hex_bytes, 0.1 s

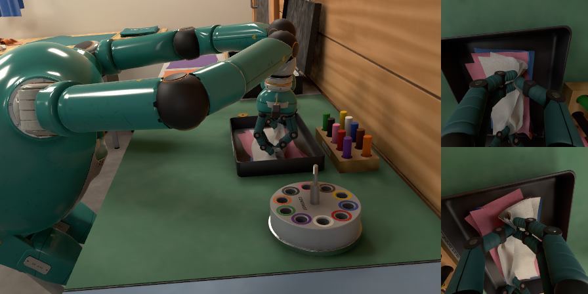R 98 394 872, -9 100 2, -99 -9 10, 0, tips 0 -10 143, 12 6 143, -12 2 146. L 123 390 1031, -7 100 1, 99 7 -10, 0, tips 0 9 142, 12 -3 144, -12 -3 146. Base. Camera 433, -3 40 92, 100 7 0

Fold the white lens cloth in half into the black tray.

8008008007E5809800DAB8007D67FF80083B80180083E7FF8018107FF800800800DAF80083780A8007B58018007BA807800800800
